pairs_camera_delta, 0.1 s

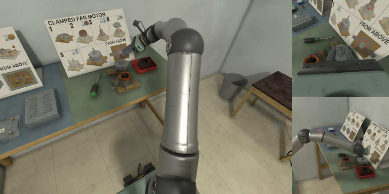R -119 -248 796, -83 35 43, 4 -74 67, 30. Base. Camera 540, 0 -67 -74

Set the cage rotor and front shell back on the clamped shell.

position x=-7 y=+5 z=+5 | base forward=+0 left=+0 turn_left=+0.0
